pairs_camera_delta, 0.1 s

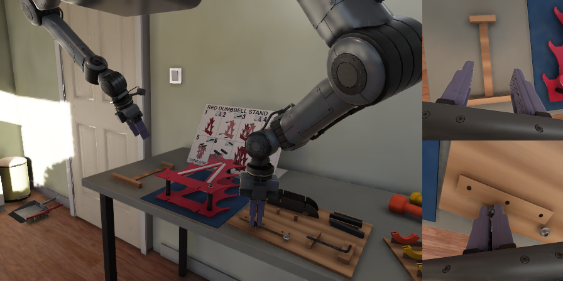R 119 211 719, -4 97 23, 99 6 -9, 8. L -268 -26 1026, 31 80 51, 67 20 -72, 53. Base. Camera 400, 4 -97 -24

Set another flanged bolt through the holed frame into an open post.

R: position x=+0 y=-2 z=-1 grip=-8 | L: position x=+0 y=+0 z=+0
